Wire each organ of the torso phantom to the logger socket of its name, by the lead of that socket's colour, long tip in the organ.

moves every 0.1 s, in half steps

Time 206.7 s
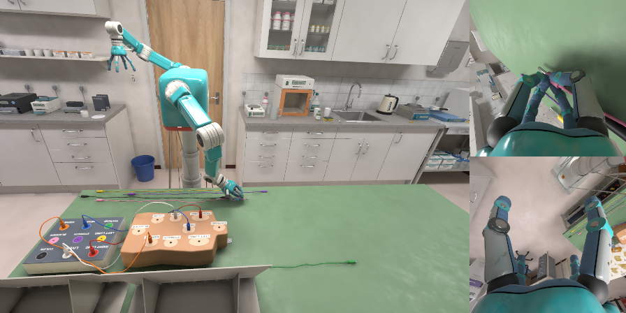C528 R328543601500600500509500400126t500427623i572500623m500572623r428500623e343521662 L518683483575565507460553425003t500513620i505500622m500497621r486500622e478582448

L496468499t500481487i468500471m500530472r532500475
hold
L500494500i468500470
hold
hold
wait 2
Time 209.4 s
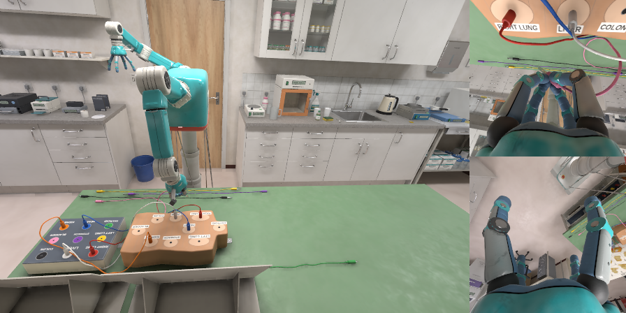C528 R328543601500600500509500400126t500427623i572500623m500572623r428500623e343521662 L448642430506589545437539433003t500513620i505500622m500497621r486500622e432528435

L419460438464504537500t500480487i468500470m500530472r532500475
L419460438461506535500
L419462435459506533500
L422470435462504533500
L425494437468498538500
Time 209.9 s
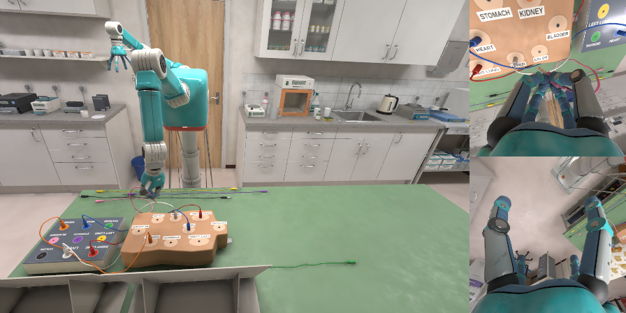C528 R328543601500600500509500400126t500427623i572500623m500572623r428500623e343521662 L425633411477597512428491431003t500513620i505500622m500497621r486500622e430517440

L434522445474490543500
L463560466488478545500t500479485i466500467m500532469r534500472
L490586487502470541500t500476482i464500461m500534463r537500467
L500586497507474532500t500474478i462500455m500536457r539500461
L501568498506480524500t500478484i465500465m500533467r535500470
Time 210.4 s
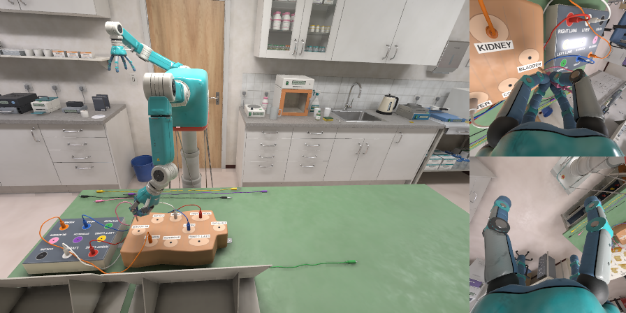C528 R328543601500600500509500400126t500427623i572500623m500572623r428500623e343521662 L415649403444583496451463421003t500513620i505500622m500497621r486500622e439536432

L502546501506486515500t500480487i468500471m500530472r532500475
L503528503502490510500i468500470
L502512501
hold
L500498500
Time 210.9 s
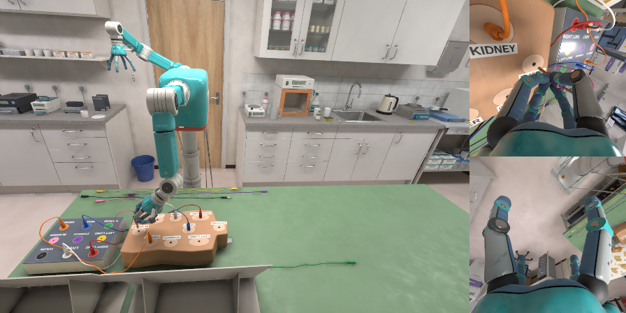C528 R328543601500600500509500400126t500427623i572500623m500572623r428500623e343521662 L415657403438578493461461417003t500513620i505500622m500497621r486500622e440546430

hold
hold
L504504498498500499500
L505512497498500496500
L504514498
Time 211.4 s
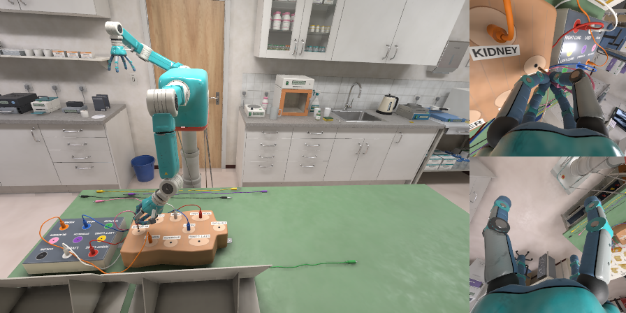C528 R328543601500600500509500400126t500427623i572500623m500572623r428500623e343521662 L416658403439579492460461417003t500513620i505500622m500497621r486500622e440547430

L500510500
L497508503
L497506503
L499504502
L499504502
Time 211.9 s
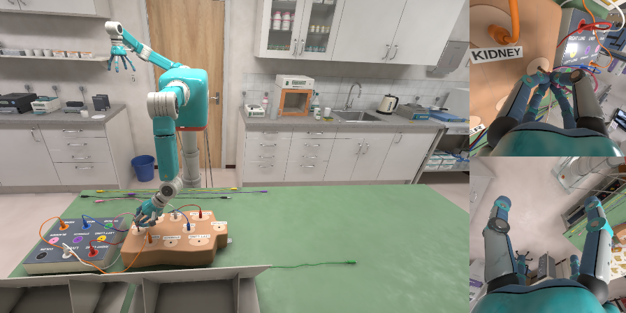C528 R328543601500600500509500400126t500427623i572500623m500572623r428500623e343521662 L415661403439579492460461417003t500513620i505500622m500497621r486500622e440549430

L499506502
L502506501
hold
hold
hold
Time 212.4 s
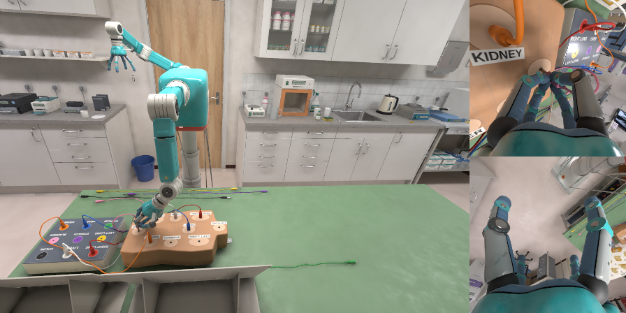C528 R328543601500600500509500400126t500427623i572500623m500572623r428500623e343521662 L415662403439579492460461417003t500513620i505500622m500497621r486500622e441550430

L500506500
L500514500
L503518500
L503522500t500477484i465500465m500533466r535500470
L502522501t500475480i463500458m500535460r538500464
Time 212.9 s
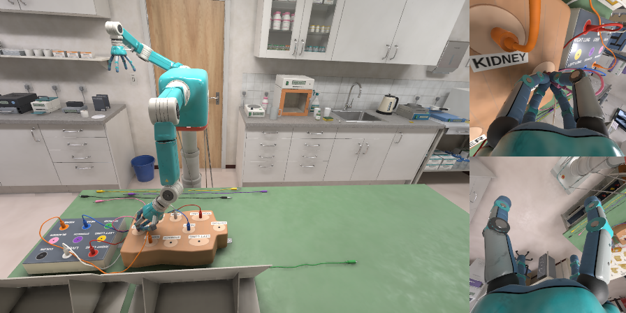C528 R328543601500600500509500400126t500427623i572500623m500572623r428500623e343521662 L415665403439579492460461417003t500513620i505500622m500497621r486500622e441554429

L503524503t500472477i461500453m500537455r540500459
L504528501
L504526501
L504520501
hold
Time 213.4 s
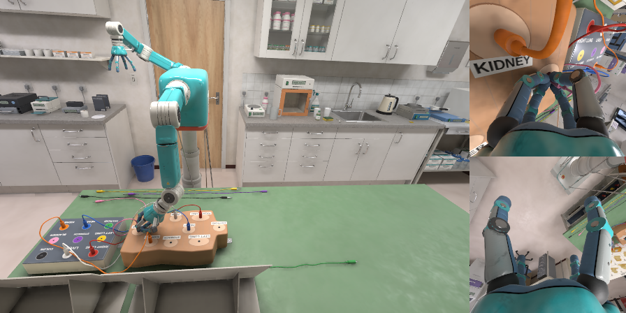C528 R328543602500600500509500400126t500427623i572500623m500572623r428500623e343521662 L415668403438578492460460418003t500513620i505500622m500497621r486500622e441557429

hold
hold
hold
hold
hold
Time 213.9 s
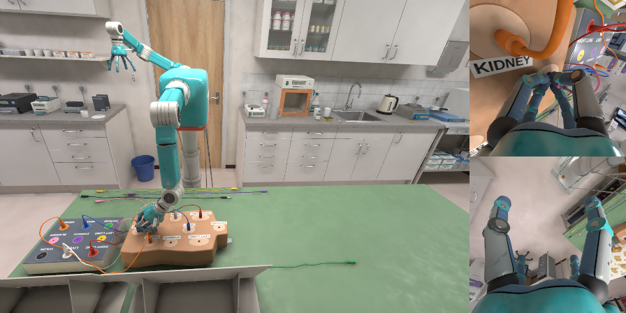C528 R328543602500600500509500400126t500427623i572500623m500572623r428500623e343521662 L415668403438578492460460417003t500513620i505500622m500497621r486500622e441557429

L503508503t500473478i461500454m500537456r540500460
L502500501t500479485i469500469m500529470r533500472
L502496501t500494497i492500492m500506493r514500492
Lt500506503i512500501m500486502r497500501
Lt500508503i514500502m500484503r494500501
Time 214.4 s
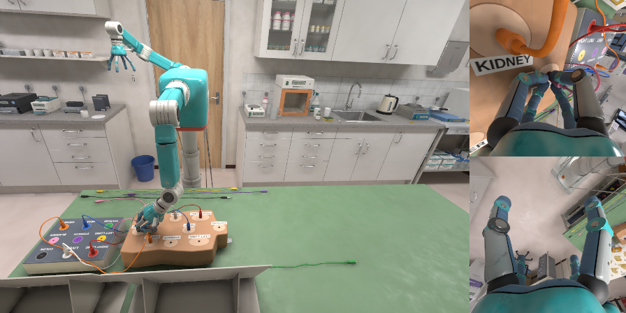C528 R328543601500600500509500400126t500427623i572500623m500572623r428500623e343521662 L416668403439579492460461417011t500516622i510500621m500491621r483500623e441556429

Lt500507503i512500502r494500501
L500496500t500506502i509500502
L500496500t500502500i509500502m500494501r498500500
L506490499t500499499i509500502m500495501r501500500
L513482500i508500502m500495501r501500500
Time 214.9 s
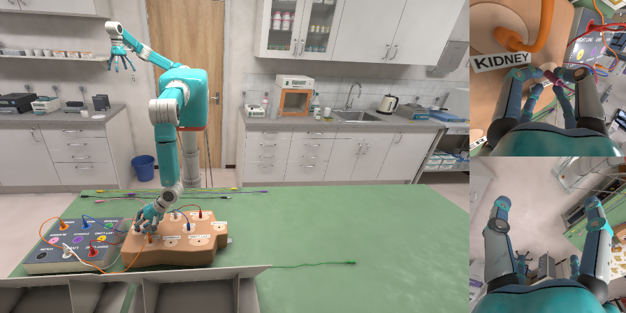C528 R328543601500600500509500400126t500427623i572500623m500572623r428500623e343521662 L416666404439579492460461417028t500521623i521500623m500480623r479500623e441554429

L519470503i504500501m500499500
L523456504t500499500i499500500
L527440505i497500500m500501500
L530426504m500501500
L527422505
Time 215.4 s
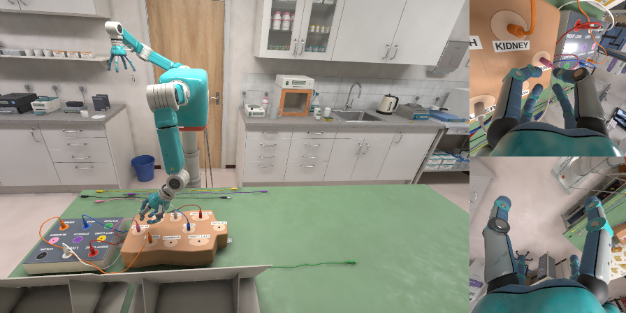C528 R328543601500600500509500400126t500427623i572500623m500572623r428500623e343521662 L423651404439579492460461417027t500520623i520500623m500480623r480500623e441542431

L525428505
L519442503
L513458500
L507476501
hold
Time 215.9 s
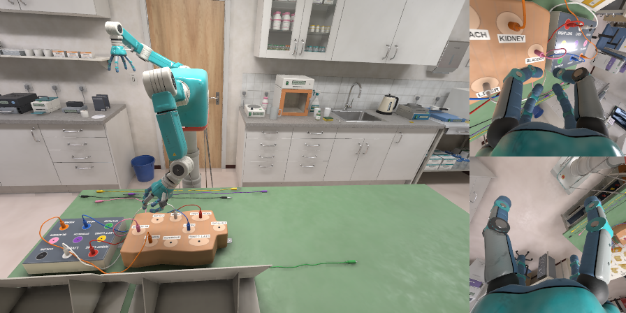C528 R328543601500600500509500400126t500427623i572500623m500572623r428500623e343521662 L426639405439579492460461417027t500520623i520500623m500480623r480500623e439531434

hold
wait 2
B501500500
B509500500
B522500500
B536500500
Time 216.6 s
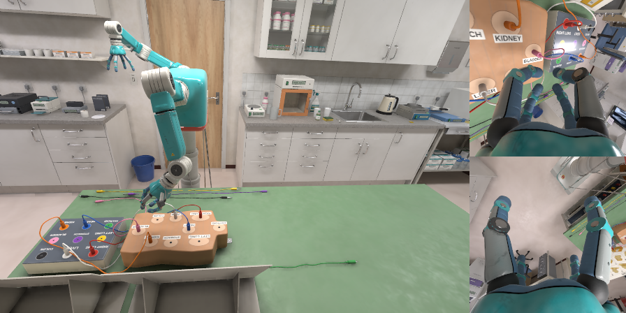C528 R326542601500600500509500400126t500427623i572500623m500572623r428500623e339521662 L424640405439579492460461417027t500520623i520500623m500480623r480500623e434531433

B547500500
B553500499
B553500499
B548500499
B539500499
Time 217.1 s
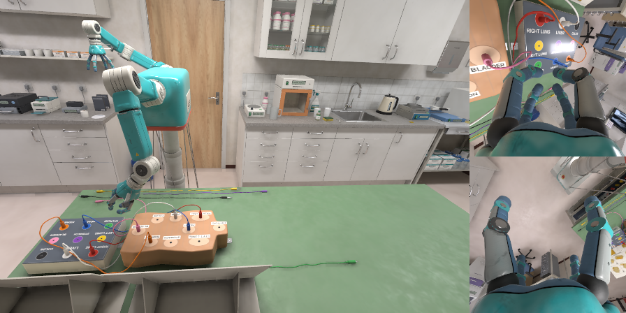C528 R296543598500600500509500400126t500427623i572500623m500572623r428500623e312521659 L394640402439579492460461417027t500520623i520500623m500480623r480500623e407531431

B526500499
hold
hold
hold
hold
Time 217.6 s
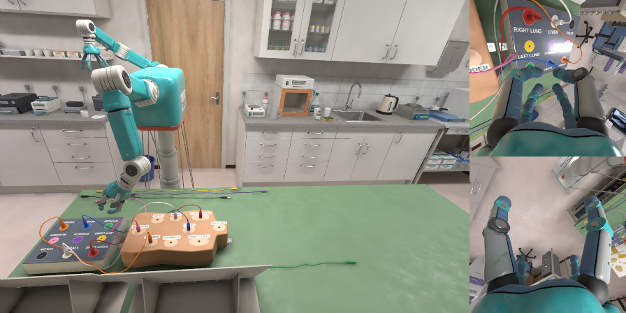C528 R290542597500600500509500400126t500427623i572500623m500572623r428500623e305521659 L388640401439579492460461417027t500520623i520500623m500480623r480500623e401531430

hold
hold
hold
hold
hold
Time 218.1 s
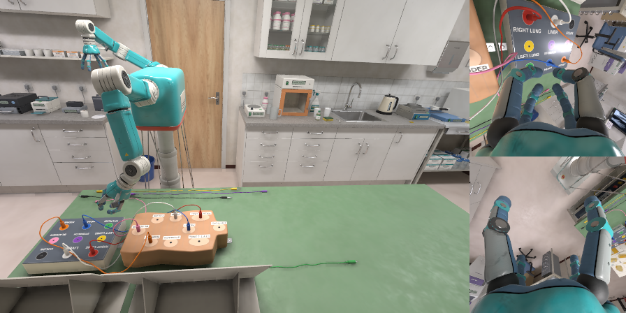C528 R290543597500600500509500400126t500427623i572500623m500572623r428500623e306521659 L388640401439579492460461417027t500520623i520500623m500480623r480500623e401531430

hold
L484502513509492505500
L471504525517482511500
L456508534524470518500
L443510533533462523500
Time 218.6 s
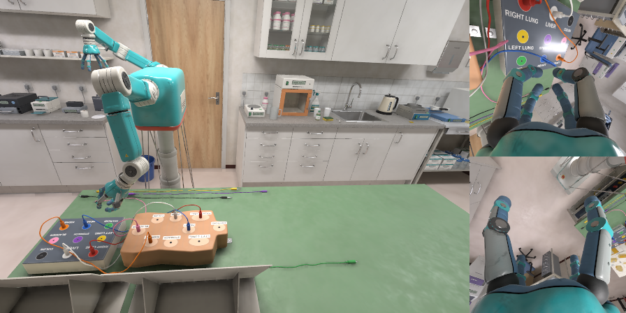C528 R290543597500600500509500400126t500427623i572500623m500572623r428500623e306521659 L384641405436576493470466411027t500520623i520500623m500480623r480500623e401532430

L436512530539458525500
L434512526539454525500
L437512523542452525500
L441512521545454524500
L447510523545456524500
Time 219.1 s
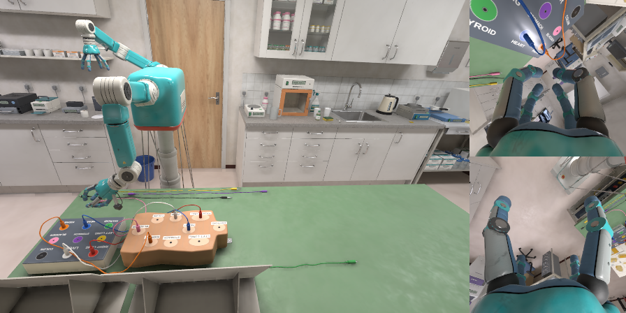C528 R290543597500600500509500400126t500427623i572500623m500572623r428500623e306521659 L364645413422561487520505402027t500520623i520500623m500480623r480500623e401539428

L451508527546456523500
L455508532549456520500
L459508536550458518500
L464508540551460517500
L467506540551460517500
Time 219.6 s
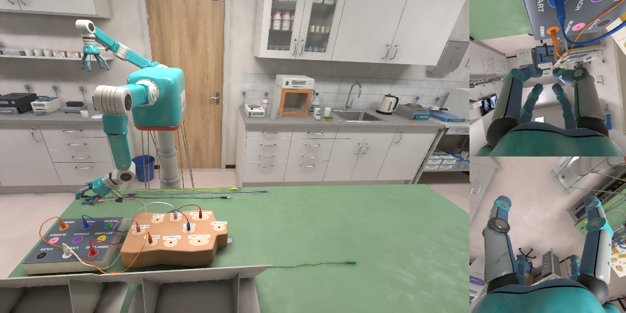C528 R290543597500600500509500400126t500427623i572500623m500572623r428500623e306521659 L352648422418554480551552431027t500520623i520500623m500480623r480500623e401546426

L470506542552460515500
L471506547555462515500
L475506549555462515500
L478506552555462512500
L480504551556462511500
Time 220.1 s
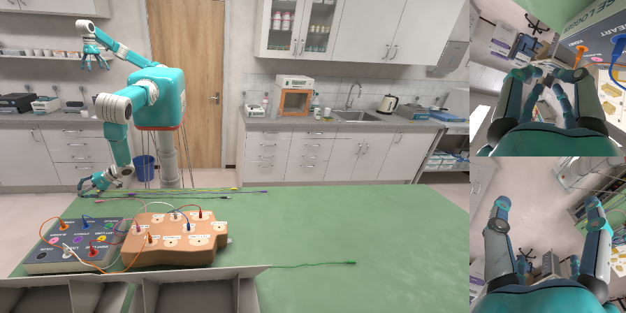C528 R290543597500600500509500400126t500427623i572500623m500572623r428500623e306521659 L344650435419554476558581488027t500520623i520500623m500480623r480500623e400553426

L481504554556462511500
L479506556555464509500
L480510559556464508500
L479514563556464508500
L479520563555464506500
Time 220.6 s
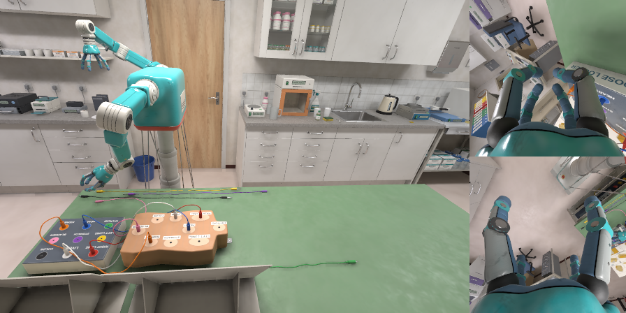C528 R290543597500600500509500400126t500427623i572500623m500572623r428500623e306521659 L338653451423560477543575550027t500520623i520500623m500480623r480500623e399562425

L480532559551466504500
L483542551544470503500
L489544532528480500500
L497538513513488497500
L500522503
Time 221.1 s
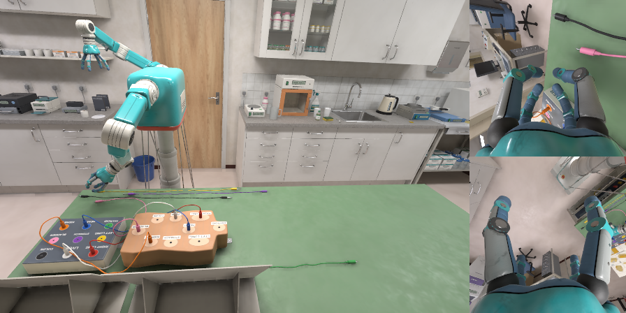C528 R290543597500600500509500400126t500427623i572500623m500572623r428500623e306521659 L334663462427565480526554580027t500520623i520500623m500480623r480500623e398577428

hold
L500498500500500500500
hold
L502500501t500501500i501500500
L501514506e493516505
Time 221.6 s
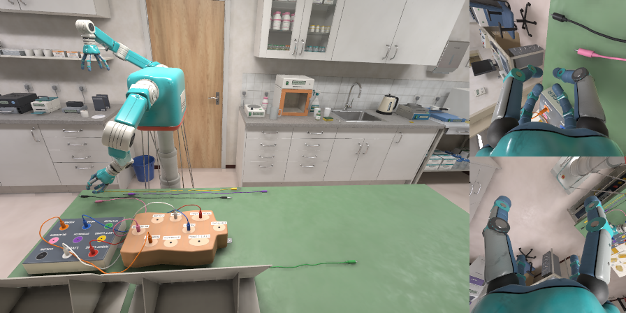C528 R290543597500600500509500400126t500427623i572500623m500572623r428500623e306521659 L334666462428566479525553581027t500520623i520500623m500480623r480500623e398578428

L498532512e491534511
L496554517e495556519
L495568522e495570527
L496566520e494564529
L498558514e494552526
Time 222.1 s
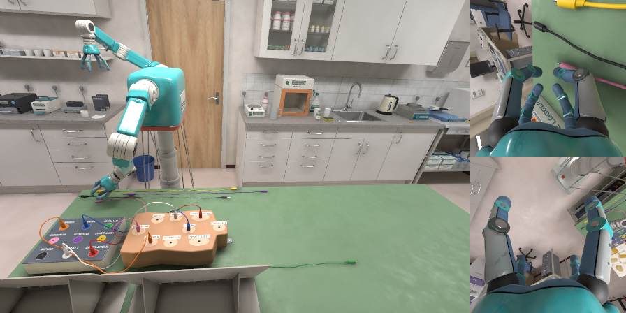C528 R290543597500600500509500400126t500427623i572500623m500572623r428500623e306521659 L333680467428566479525553581028t500521623i521500623m500480623r480500623e396592433

L499542507500498500500
L500528503
L500516500500500500500
L503510500t500496500i495500500m500504500r504500500
L503506500m500505500r505500500
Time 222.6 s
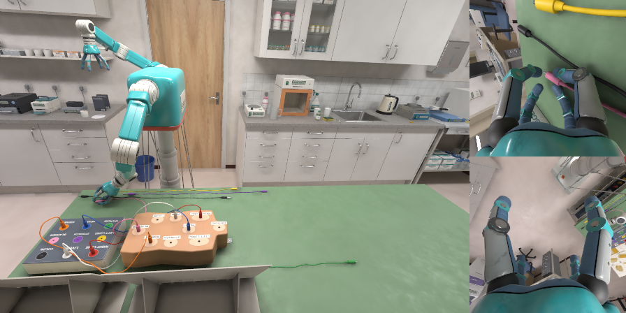C528 R290543598500600500509500400126t500427623i572500623m500572623r428500623e306521659 L332688468427565479525553581025t500519622i520500623m500480623r482500623e396598437

L504508501t500497501i494500500m500505500r504500500
Lt500502501i494500500m500505500r498500501
L504506501i494500500m500505500
Li494500500m500506500
Li494500500m500506500
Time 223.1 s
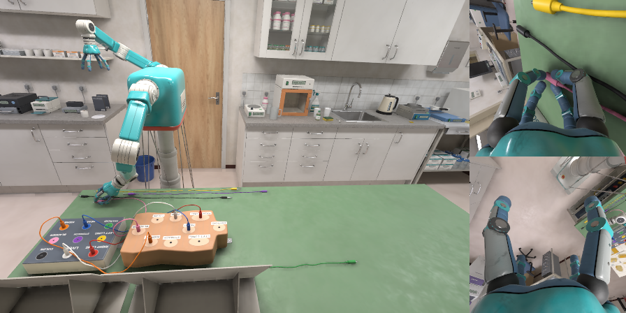C528 R290543598500600500509500400126t500427623i572500623m500572623r428500623e306521659 L333689468427565479525554581015t500516622i512500624m500488624r485500623e396599437

Li494500500m500506500r497500501
Li493500499m500506499
Lm500506499
Lt500488494i480500485m500520486r518500490
L506506499t500476484i465500466m500535467r534500474
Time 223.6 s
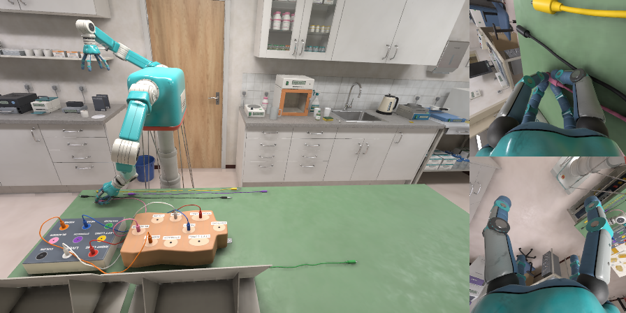C528 R290543598500600500509500400126t500427623i572500623m500572623r428500623e306522659 L333689468427565479525554581008t500515622i506500624m500494624r485500622e396599437

Lt500468474i459500448m500540449r541500458
Li460500450m500539452r540500460
L504498501t500471476r540500459
L506490502i461500451m500538454
L506478502r540500458
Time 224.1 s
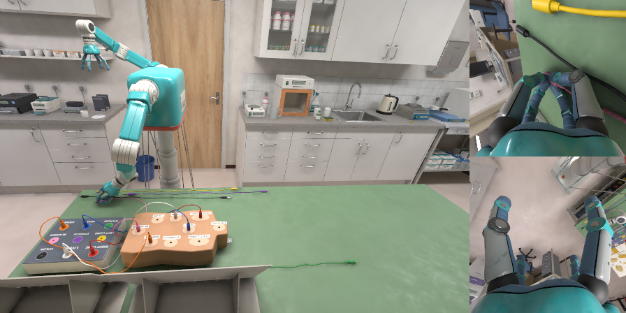C528 R290543597500600500509500400126t500427623i572500623m500572623r428500623e306522659 L333688468428566479525553581002t500512620i505500622m500496621r487500622e396598437

L506466499t500477482i464500461m500534463r537500467
L507462501t500481486i468500469m500530471r532500474
L506466502
L503480500t500481487
hold
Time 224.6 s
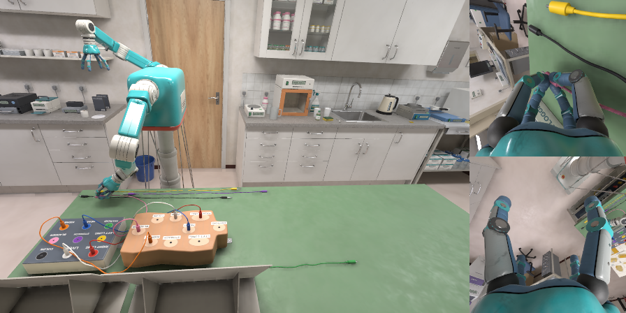C528 R290543597500600500509500400126t500427623i572500623m500572623r428500623e306521659 L334681468428566479525553581002t500512620i505500622m500496621r486500622e397593434

hold
hold
L506480502502502501500
L510458503500508500500
L514436499492520501500
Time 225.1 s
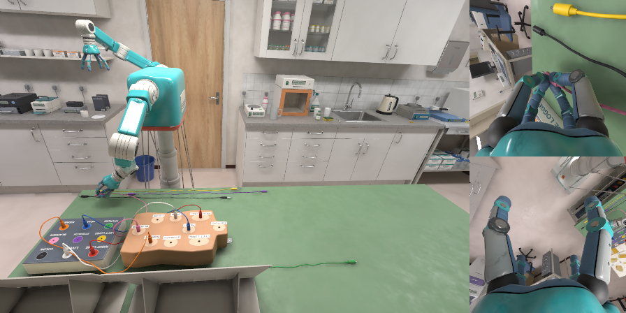C528 R290543597500600500509500400126t500427623i572500623m500572623r428500623e306521659 L335677469427566481527553580002t500512620i505500622m500496621r486500622e398590432

L514420493482532500500
L510416479470542498500
L501420464460544498500
L494434451453542500500
L488450440448542500500
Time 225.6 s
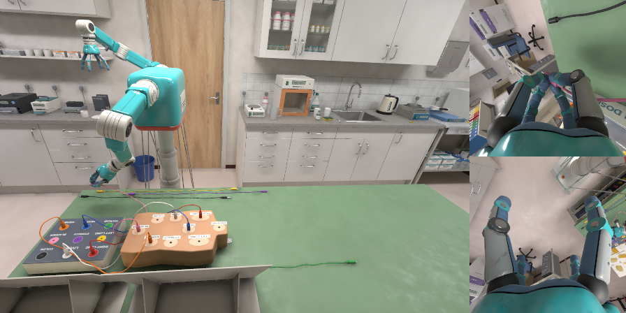C528 R290543597500600500509500400126t500427623i572500623m500572623r428500623e306521659 L336656461423562490552572546002t500512620i505500622m500496621r486500622e397565426

L484466435446540499500
L480476434446538499500
L477482434443536499500
L477486434443536499500
L476488433443536497500
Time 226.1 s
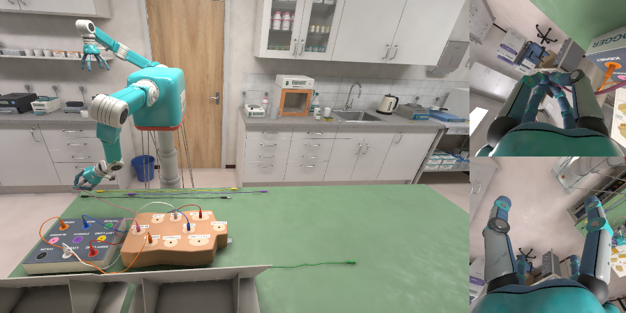C528 R290543597500600500509500400126t500427623i572500623m500572623r428500623e306521659 L330650443419557488559579484002t500512620i505500622m500496621r486500622e396554425

L477490434444536495500
L477490434444534495500
L477492434443534494500
L477490434441534492500
L478488432442532491500
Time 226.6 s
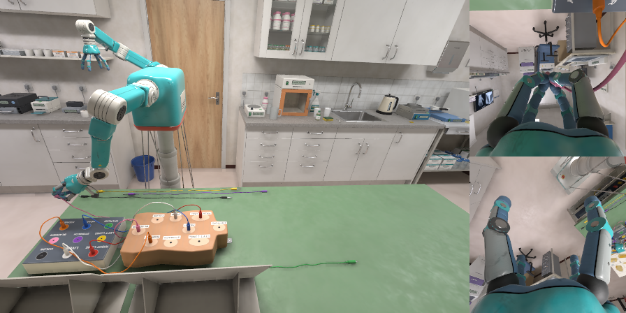C528 R290543597500600500509500400126t500427623i572500623m500572623r428500623e306521659 L323648424418555485547551428002t500512620i505500622m500496621r486500622e395551425

L481488432444532489500
L484486429442532488500
L491484427442530488500
L502480426442528485500
L527474434446526481500
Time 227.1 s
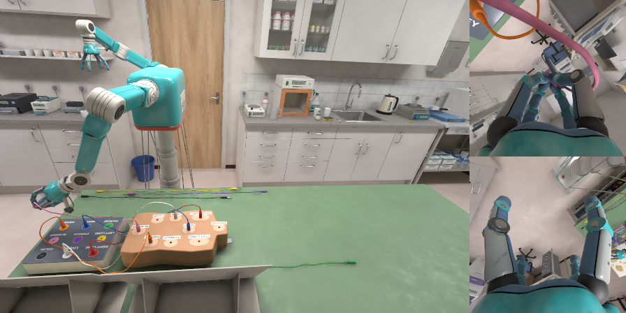C528 R290543597500600500509500400126t500427623i572500623m500572623r428500623e306521659 L320644404419556480524499403002t500512620i505500622m500496621r486500622e394549426

L552474444451526475500
L569496461458526470500
L569528477463528466500
L544564488473528470500
L515590494482524472500
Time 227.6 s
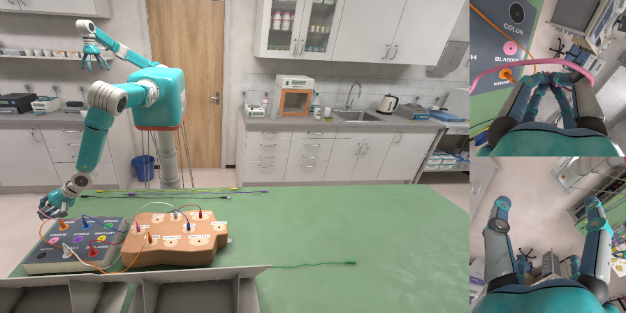C528 R290543598500600500509500400126t500427623i572500623m500572623r428500623e306521659 L335649394430568477491461408002t500512620i505500622m500496621r486500622e396546426

L501588498490516478500e480568493
L497568500495510488500t500479485i466500466m500532468r534500471e478556495
L499544502496506492500t500480486i466500468m500531470r533500473
L502528501i467500469m500530471r532500474
L503512500500502497500t500481487
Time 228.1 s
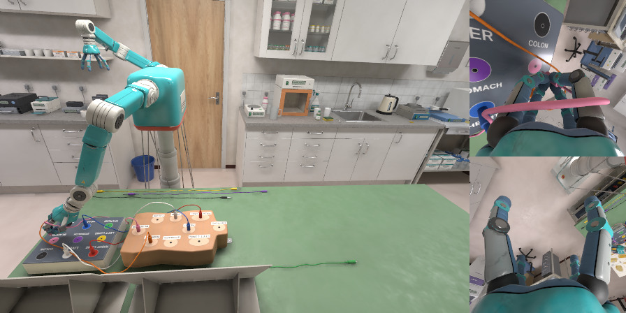C528 R290543597500600500509500400126t500427623i572500623m500572623r428500623e306521659 L335666395438575480477458412002t500512620i505500622m500496621r486500622e392559425

hold
hold
hold
hold
L505504497497500500500
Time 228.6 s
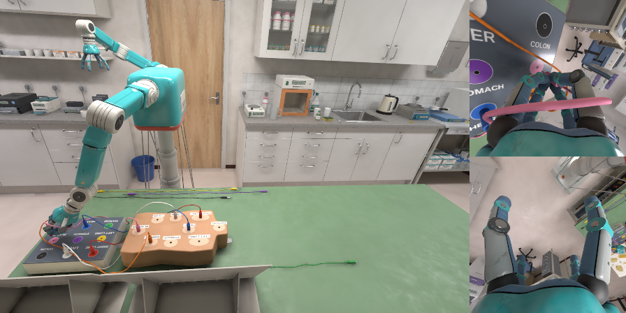C528 R290543597500600500509500400126t500427623i572500623m500572623r428500623e306522659 L335667395438576481476458412002t500512620i505500622m500496621r486500622e392560425

L509512492496500499500
L507512495
L500506500
L497504503
L496504502
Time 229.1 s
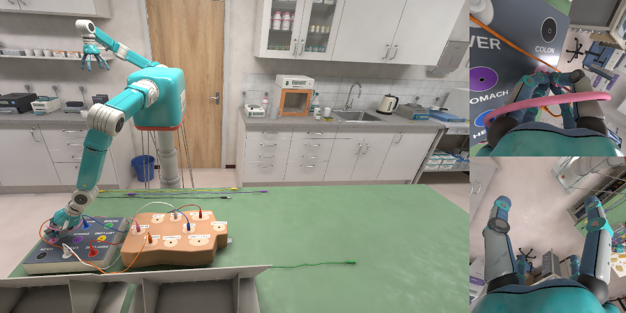C528 R290543597500600500509500400126t500427623i572500623m500572623r428500623e306521659 L336670394438576479476457413002t500512620i505500622m500496621r486500622e391562425

L496504502
L496502502
L499502502
L499504502t500478484i464500464m500533466r535500469
L499506502t500475480i462500457m500536460r538500463
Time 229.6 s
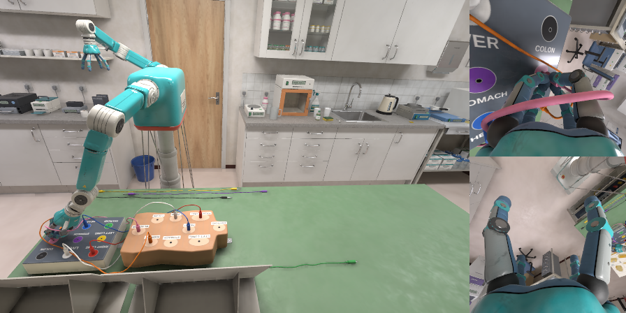C528 R290543598500600500509500400126t500427623i572500623m500572623r428500623e306521659 L335671394438576479476456413002t500512620i505500622m500496621r486500622e391563425

L499508502t500473477i460500451m500538454r540500458
hold
hold
L497502500500500500500
hold
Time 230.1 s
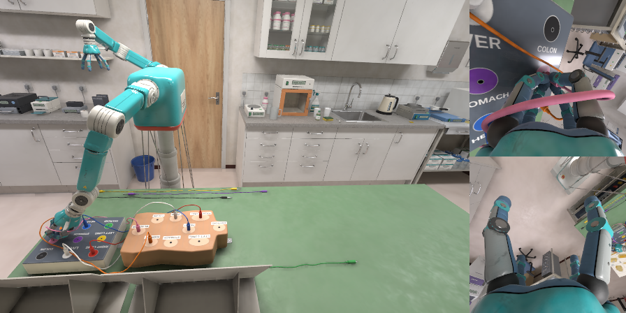C528 R290543598500600500509500400126t500427623i572500623m500572623r428500623e306522659 L335671394439576479476456413002t500512620i505500622m500496621r487500622e391564425

hold
L500508500
L502514501
L502516501
L502520501
